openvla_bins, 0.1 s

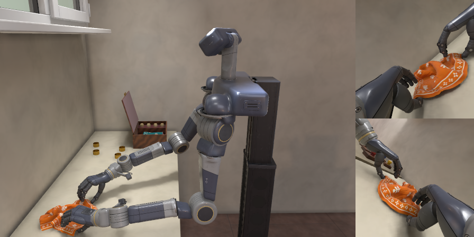R -407 368 1236, -42 89 -15, -59 -40 -71, 39, tips 15 20 124, 21 74 125, 4 74 125, -12 75 122, -28 77 109. L -404 418 1069, -55 72 42, 77 63 -7, 40, tips 15 -20 124, 21 -74 125, 4 -74 125, -12 -75 122, -27 -76 110. Base. Camera 1542, 0 -96 -29

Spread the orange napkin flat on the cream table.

126 129 126 128 128 128 109 128 128 128 128 128 128 128 128 128 128 128 128 128 128 128 126 128 128 128 128 128 106 128 128 128 128 128 128 128 128 128 128 128 128 128 128 128 128 128 128
